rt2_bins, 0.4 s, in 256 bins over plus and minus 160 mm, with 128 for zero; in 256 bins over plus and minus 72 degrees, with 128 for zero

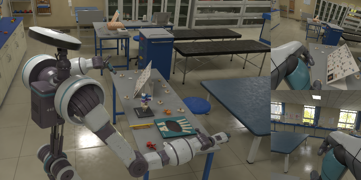R 847 -555 129, 62 15 -77, 69 -57 45, 31, tips 24 23 135, 24 94 137, 9 54 93. L 696 392 384, 65 -25 -72, -38 -92 -3, 31, tips 24 -23 135, 24 -94 137, 9 -54 93. Base. Camera -526 -1087 1210, 63 63 -46, 72 -69 3

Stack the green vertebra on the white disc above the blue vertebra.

0 130 157 108 151 136 137 189 128 128 128 128 128 128 128 128 128 126 132 132 127 128 129 189 128 128 128 128 128 128 128 128 128 128 128 128
